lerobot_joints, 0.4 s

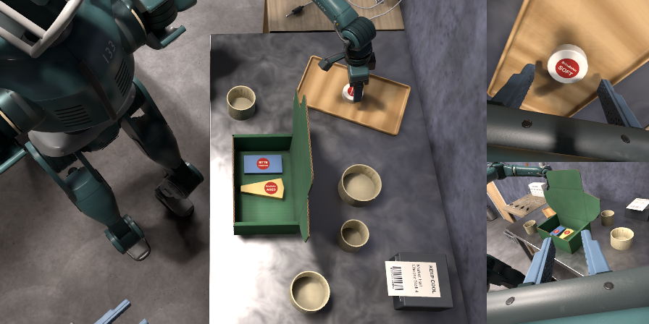R joints 102 61 -107 76 -2 76 87, 511 -235 1165, 0 98 -19, 100 0 0, 35. L joints 101 82 -116 86 -95 68 -129, 431 562 920, 13 12 -98, -71 70 -1, 82. Torso joints 423. Base. Camera 696 -168 1971, -28 30 -91, 72 69 1
{"right_j1.pos": 102.3, "right_j2.pos": 60.7, "right_j3.pos": -107.5, "right_j4.pos": 75.5, "right_j5.pos": -2.3, "right_j6.pos": 75.7, "right_j7.pos": 87.3, "right_grip.pos": 32, "left_j1.pos": 101.2, "left_j2.pos": 81.9, "left_j3.pos": -116.3, "left_j4.pos": 85.9, "left_j5.pos": -95.3, "left_j6.pos": 67.9, "left_j7.pos": -128.9, "left_grip.pos": 74, "t1.pos": 422.6, "forward.pos": 0.0, "left.pos": 0.0, "turn_left.pos": 0.0}

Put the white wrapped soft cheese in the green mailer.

{"right_j1.pos": 102.8, "right_j2.pos": 60.7, "right_j3.pos": -108.1, "right_j4.pos": 75.5, "right_j5.pos": -2.0, "right_j6.pos": 75.7, "right_j7.pos": 87.2, "right_grip.pos": 32, "left_j1.pos": 101.4, "left_j2.pos": 79.3, "left_j3.pos": -123.8, "left_j4.pos": 83.6, "left_j5.pos": -93.6, "left_j6.pos": 60.7, "left_j7.pos": -128.2, "left_grip.pos": 50, "t1.pos": 420.9, "forward.pos": 0.0, "left.pos": -0.2, "turn_left.pos": 0.0}
